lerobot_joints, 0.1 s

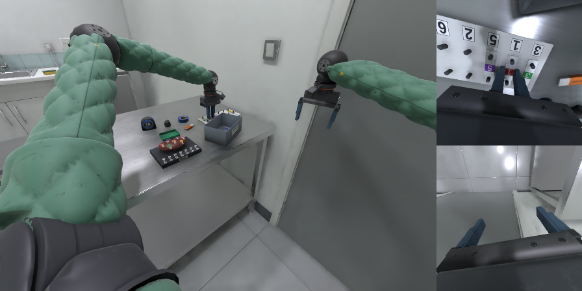R joints 94 8 -79 73 -90 102 -114, 854 157 134, 0 0 -100, 0 100 0, 110. L joints -46 125 23 79 120 -69 83, 811 676 24, 0 0 -100, -98 21 0, 19. Torso joints 450. Camera 132 62 429, 64 53 -56, 63 -77 0
{"right_j1.pos": 94.2, "right_j2.pos": 7.6, "right_j3.pos": -79.1, "right_j4.pos": 73.1, "right_j5.pos": -89.7, "right_j6.pos": 101.8, "right_j7.pos": -114.1, "right_grip.pos": 100, "left_j1.pos": -45.7, "left_j2.pos": 125.1, "left_j3.pos": 23.3, "left_j4.pos": 79.4, "left_j5.pos": 120.1, "left_j6.pos": -69.0, "left_j7.pos": 82.5, "left_grip.pos": 17, "t1.pos": 450.5}

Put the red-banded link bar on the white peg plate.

{"right_j1.pos": 94.2, "right_j2.pos": 7.6, "right_j3.pos": -79.1, "right_j4.pos": 73.0, "right_j5.pos": -89.7, "right_j6.pos": 101.8, "right_j7.pos": -114.1, "right_grip.pos": 100, "left_j1.pos": -45.8, "left_j2.pos": 125.1, "left_j3.pos": 23.3, "left_j4.pos": 79.4, "left_j5.pos": 120.2, "left_j6.pos": -68.9, "left_j7.pos": 82.5, "left_grip.pos": 26, "t1.pos": 450.4}
